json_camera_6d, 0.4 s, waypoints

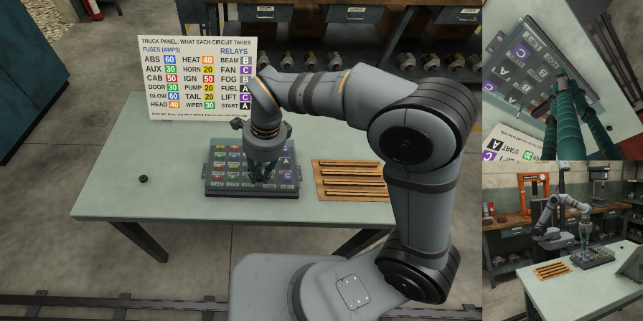R 53 48 662, 0 59 80, 1 80 -59, 24. Base. Head 2 54. Camera 647, 0 -59 -81
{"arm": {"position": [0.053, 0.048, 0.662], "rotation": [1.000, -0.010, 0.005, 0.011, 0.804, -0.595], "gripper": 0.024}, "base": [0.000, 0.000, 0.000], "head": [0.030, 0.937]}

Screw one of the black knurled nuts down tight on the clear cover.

{"arm": {"position": [0.053, 0.049, 0.662], "rotation": [0.678, 0.590, -0.439, -0.735, 0.553, -0.393], "gripper": 0.015}, "base": [0.000, 0.000, 0.000], "head": [0.028, 0.936]}
